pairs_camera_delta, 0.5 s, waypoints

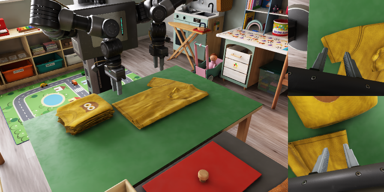R -126 -26 1082, 5 85 52, -58 -40 71, 36. L 82 -162 1288, 5 86 52, 58 40 -71, 40. Base. Camera 626, -5 -85 -52

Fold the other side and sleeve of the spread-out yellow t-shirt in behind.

R: position x=-10 y=+44 z=+39 grip=-4 | L: position x=-18 y=+43 z=+40 grip=-8 | base forward=+0 left=+0 turn_left=+0.0
